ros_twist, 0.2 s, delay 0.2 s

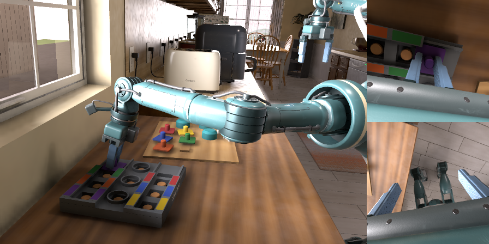R 414 -47 298, 0 0 -100, 0 -100 0, 110. L 276 744 46, 14 20 -97, 82 -58 0, 23. Base. Camera -530 900 416, 87 -39 -30, -39 -92 4

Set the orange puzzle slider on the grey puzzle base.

right_twist: {linear: {x: 0.000, y: 0.000, z: 0.000}, angular: {x: 0.00, y: 0.00, z: 0.00}}
right_gripper: {position: 0.110}
left_twist: {linear: {x: -0.138, y: 0.097, z: -0.001}, angular: {x: 0.00, y: 0.00, z: 0.00}}
left_gripper: {position: 0.023}
cmd_vel: {linear: {x: 0.000, y: 0.000}, angular: {z: 0.00}}
